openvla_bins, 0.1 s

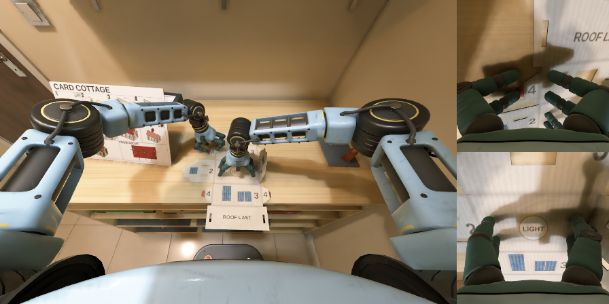R 33 75 616, 0 59 81, 100 2 -1, 112, tips 18 -66 131, 19 67 131, -19 67 131, -19 -66 131. L -69 -16 695, 25 58 78, 97 -13 -22, 35, tips 19 26 110, 19 -26 110, -19 -27 112, -19 26 110. Base. Head 0 54. Camera 555, 0 -59 -81

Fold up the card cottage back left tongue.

128 128 128 128 128 128 233 128 128 128 128 127 129 128 128 128 128 128 128 129 128 128 128 128 128 81 128 128 128 128 128 128 128 128 128 128 128 128 128 128 128 128 128
